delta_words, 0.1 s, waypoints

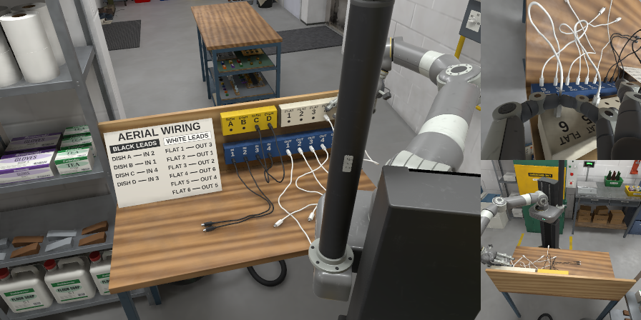R 409 722 1235, -41 91 -11, -86 -42 -27, 0, tips 0 -14 159, 30 105 171, 0 8 160, -30 105 171. Base. Camera 944, -3 59 80, 100 4 0

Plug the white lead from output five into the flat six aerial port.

R left 1 tipaway 0 open 19t500491500i500520485m500511499r500519486 B500500500
